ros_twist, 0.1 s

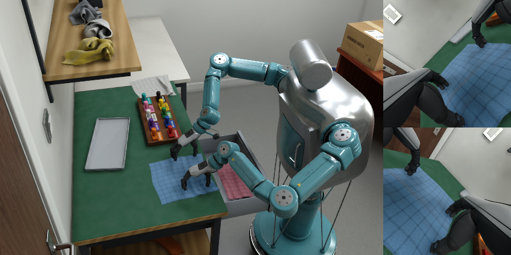R 592 -122 830, 7 0 -100, 99 9 7, 77, tips 15 1 125, 21 93 125, 4 94 126. L 587 61 830, 7 -1 -100, -99 8 -7, 78, tips 15 0 124, 21 -92 125, 4 -93 125. Base. Camera 859 1032 1901, -20 -77 -61, -97 24 1

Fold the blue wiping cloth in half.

right_twist: {linear: {x: 0.039, y: 0.005, z: -0.003}, angular: {x: -0.01, y: 0.09, z: -0.01}}
right_gripper: {position: 0.065}
right_thumb: {thumb_x: 0.000, thumb_y: 0.000, thumb_z: 0.000}
right_index: {index_x: 0.000, index_y: -0.010, index_z: 0.000}
right_middle: {middle_x: 0.000, middle_y: 0.000, middle_z: 0.000}
left_twist: {linear: {x: 0.030, y: 0.015, z: -0.005}, angular: {x: 0.03, y: 0.06, z: 0.01}}
left_gripper: {position: 0.070}
left_thumb: {thumb_x: 0.000, thumb_y: -0.059, thumb_z: 0.006}
left_index: {index_x: -0.006, index_y: 0.045, index_z: 0.004}
left_middle: {middle_x: 0.000, middle_y: 0.023, middle_z: 0.000}
cmd_vel: {linear: {x: 0.000, y: 0.000}, angular: {z: 0.00}}
